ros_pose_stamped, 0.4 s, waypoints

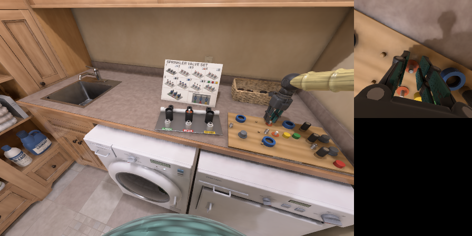R 785 -500 49, -1 0 -100, -1 -100 0, 26. Base. Camera 135 6 557, 76 7 -65, 10 -100 0
pose: {position: {x: 0.7846, y: -0.4999, z: 0.0494}, orientation: {x: -1.000, y: 0.007, z: 0.003, w: 0.001}}
gripper: {position: 0.0259}
base: {forward: 0.0000, left: 0.0000, turn_left: 0.000}

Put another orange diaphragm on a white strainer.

pose: {position: {x: 0.7846, y: -0.4999, z: 0.0414}, orientation: {x: -1.000, y: 0.010, z: 0.004, w: 0.001}}
gripper: {position: 0.0260}
